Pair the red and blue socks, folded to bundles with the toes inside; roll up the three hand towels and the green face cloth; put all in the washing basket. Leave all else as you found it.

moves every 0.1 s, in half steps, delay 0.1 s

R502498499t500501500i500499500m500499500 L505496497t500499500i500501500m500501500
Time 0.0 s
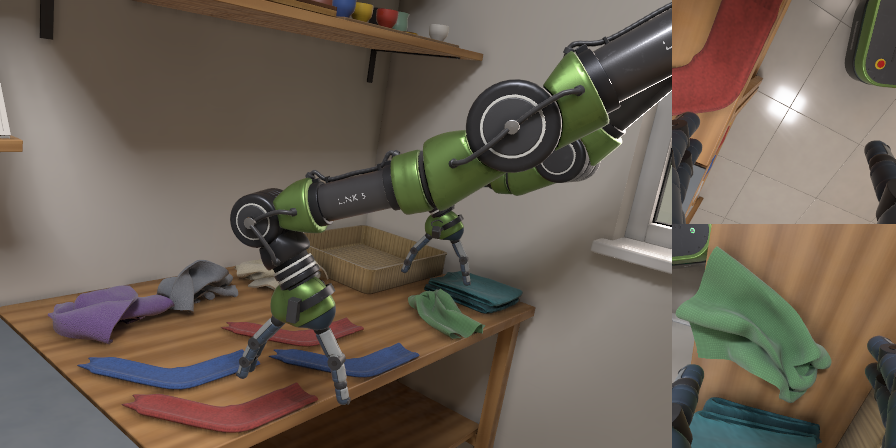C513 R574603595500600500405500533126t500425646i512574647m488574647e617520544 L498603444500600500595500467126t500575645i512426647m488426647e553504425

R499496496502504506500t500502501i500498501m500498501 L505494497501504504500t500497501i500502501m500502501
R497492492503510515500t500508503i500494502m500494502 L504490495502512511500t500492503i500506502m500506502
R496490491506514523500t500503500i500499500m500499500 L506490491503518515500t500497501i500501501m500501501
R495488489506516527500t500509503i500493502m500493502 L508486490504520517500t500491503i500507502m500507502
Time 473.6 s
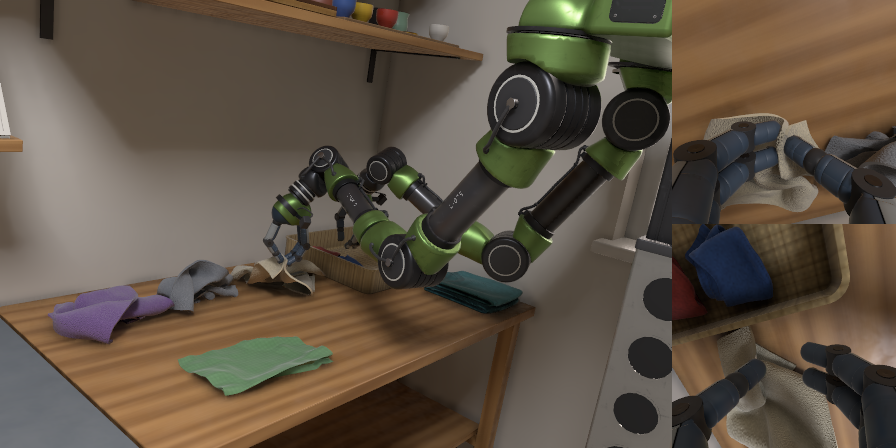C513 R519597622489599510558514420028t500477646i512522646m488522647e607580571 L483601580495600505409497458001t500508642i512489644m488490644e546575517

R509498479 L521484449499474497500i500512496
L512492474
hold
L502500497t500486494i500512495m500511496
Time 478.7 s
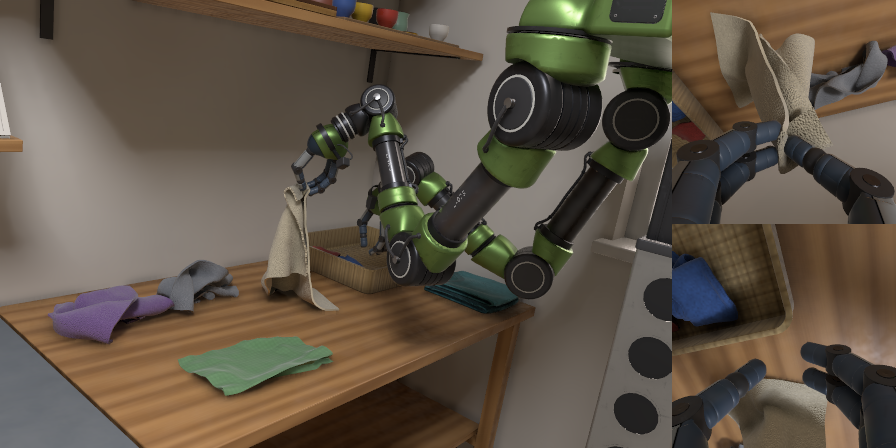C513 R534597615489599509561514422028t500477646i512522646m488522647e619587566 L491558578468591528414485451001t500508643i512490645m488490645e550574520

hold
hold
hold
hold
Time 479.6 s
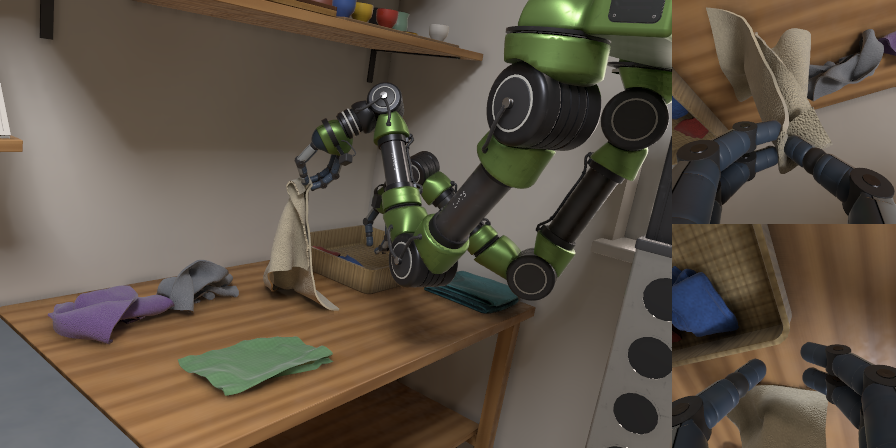C513 R538596617490599509559513420028t500477646i512522646m488522647e621587566 L492555579465589531413482454001t500508643i512490645m488490645e551575520

R579480529497514501500 L528428504507522530500
R578480531498514499500 L528430504508522531500
R576482530498514499500 L531434503508522531500t500485492
R572484529500514500500 L538440500507522530500
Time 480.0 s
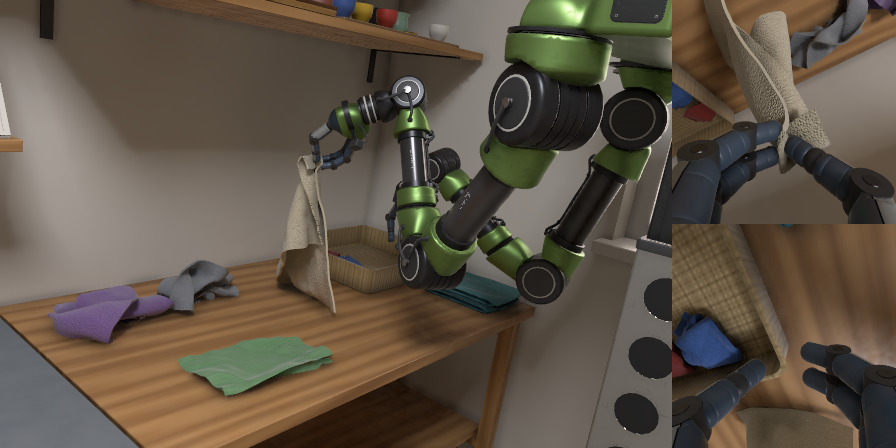C513 R551593622489599509552513415028t500477646i512522646m488522647e627589566 L497542580455580539412468464001t500508643i512490645m488490645e555575521

R564486527500512500500 L552454500499524528500
R554492523500510500500 L565466502491526525500
R548494521500510500500 L577478502484526525500
R544498521500510500500 L585488500482528524500
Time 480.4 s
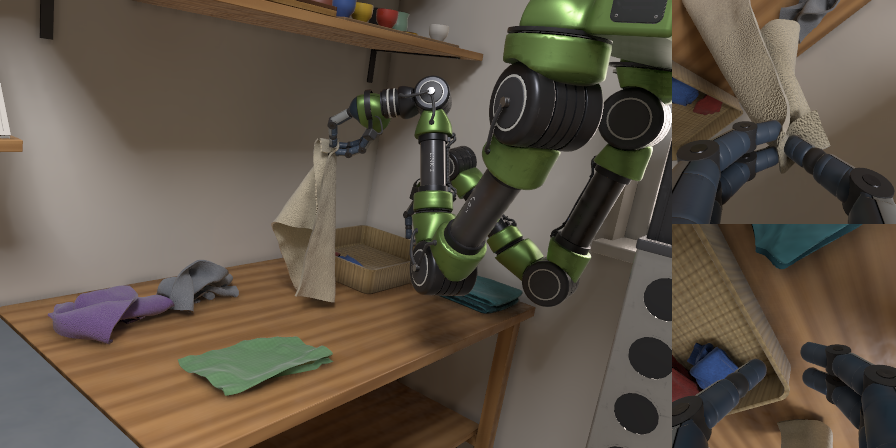C513 R564590628490599509545513412028t500477646i512522646m488522647e631590566 L506533581448571547415451479001t500508643i512490645m488491645e561577520

R541498521500510500500 L588492500482528524500
R539500520500508500500 L591492499482528524500
R539498520500508500500 L591492499481528526500
R539498520499508502500 L591492499481528526500
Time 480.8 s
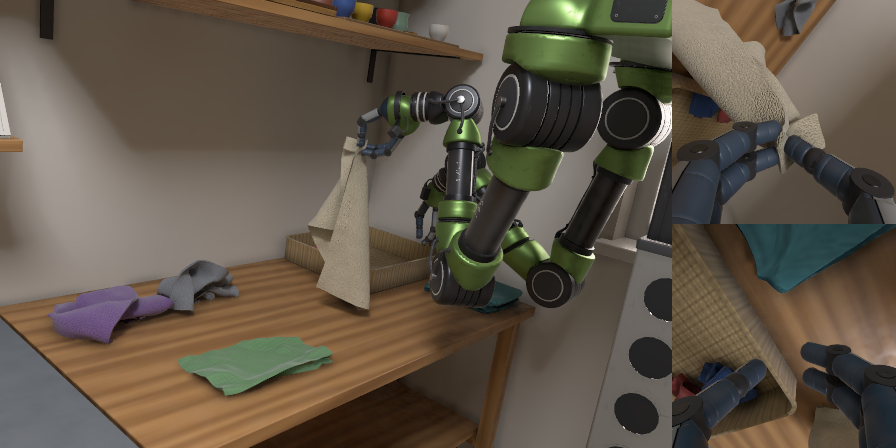C513 R571590632490599509540513409028t500477646i512522646m488522647e634590566 L521531581445568548422438499001t500508643i512490645m488491645e569580516

R539498520499508502500 L588492500482528524500
R540498519500508500500 L588492500480528523500
R540498519500508500500 L588492500480528523500
R540498519500510500500 L589492498482528524500
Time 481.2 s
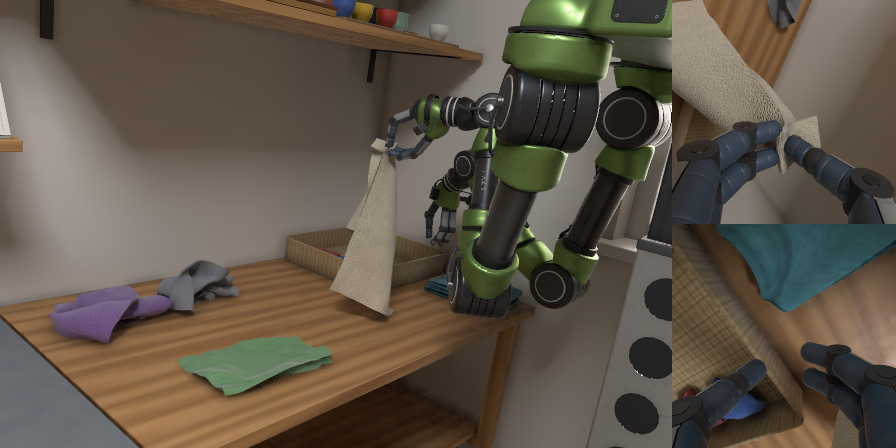C513 R577590636490599509535512407028t500477646i512522646m488522647e636591566 L537530582443566549433428519001t500508643i512490645m488491645e577583512

R539498520500510500500 L589494498482528524500
R541498521500510500500 L589494498482528524500
R541498521500508500500 L588492500480528523500
R538500519500508500500 L584492499482526521500
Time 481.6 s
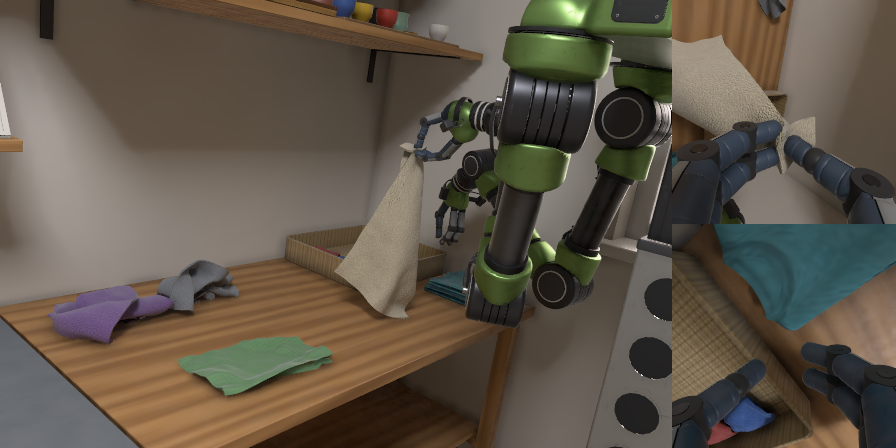C513 R584590640490599509530512405028t500477646i512522646m488522647e638591566 L552529582442563552449422537001t500508643i512490645m488491645e584584509

R526498512 L559494497488518516500
L530496498
hold
R499498497500500500500
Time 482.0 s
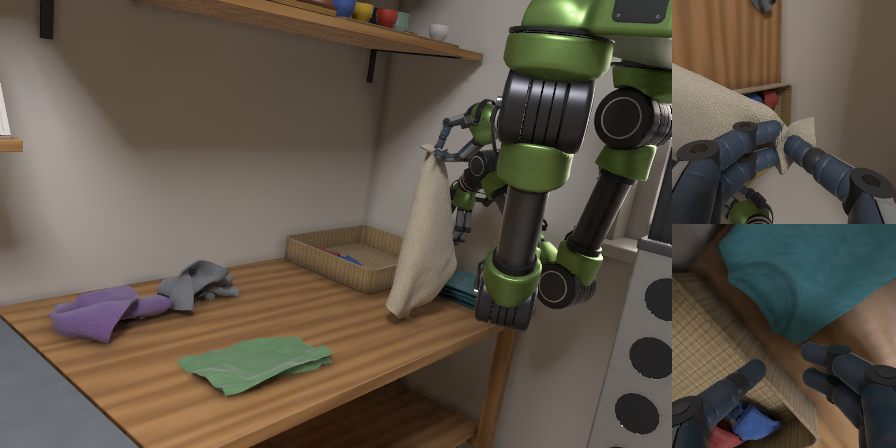C513 R589590642490599509527512404028t500477646i512522646m488522647e639591566 L562528582441562553460421547001t500508643i512490645m488491645e589584507

hold
hold
hold
hold
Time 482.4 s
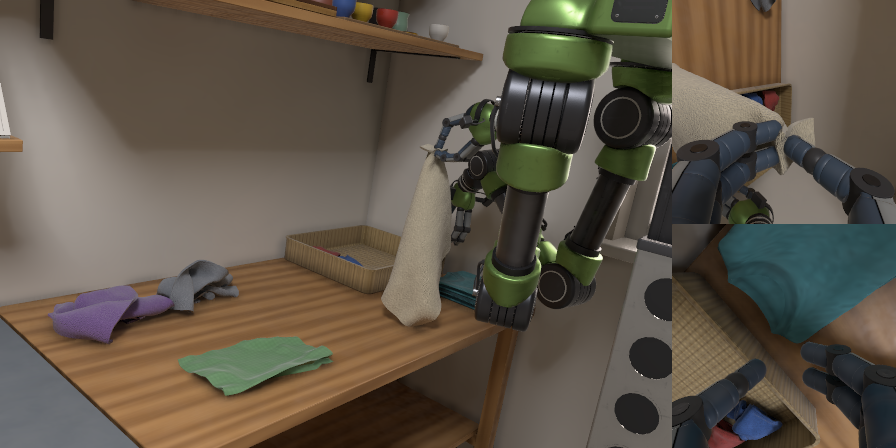C513 R589590642490599509527512404028t500477646i512522646m488522647e639591566 L562528582442562553460422547001t500508643i512490645m488491645e589584507

hold
hold
hold
hold
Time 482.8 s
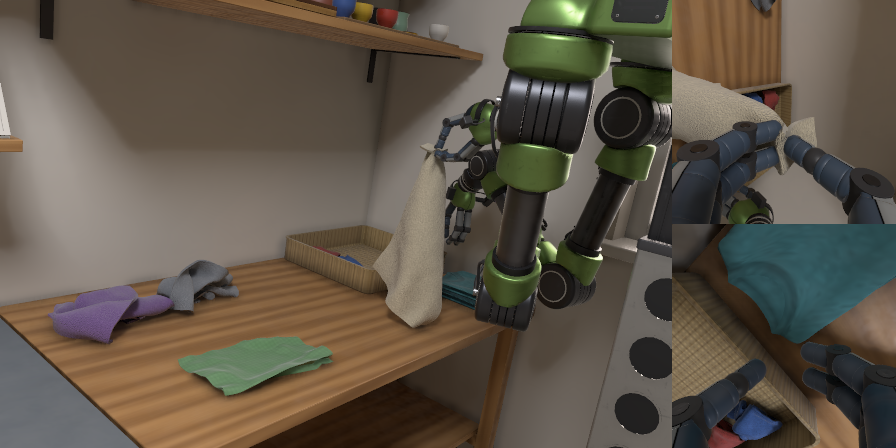C513 R589590642490599509527512404028t500477646i512522646m488522647e639591566 L562528582442562553460422547001t500508643i512490645m488491645e589584507

hold
hold
hold
hold
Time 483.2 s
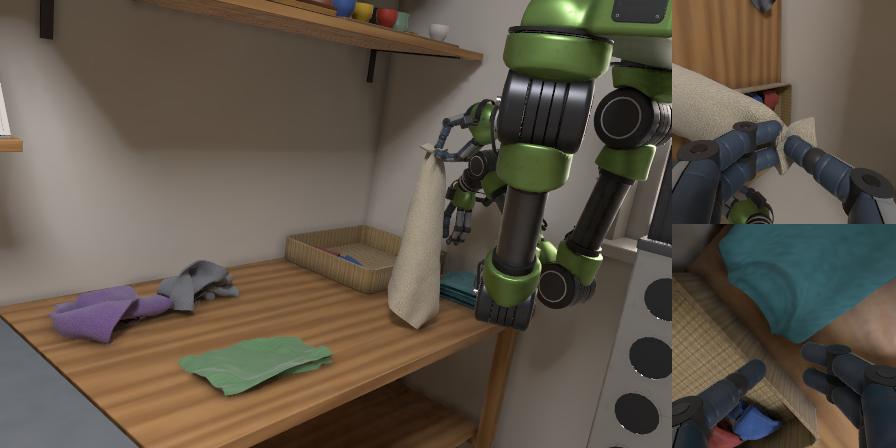C513 R589590642490599509527512404028t500477646i512522646m488522647e639591566 L562528582442562553460422547001t500508643i512490645m488491645e589584507

hold
hold
hold
hold
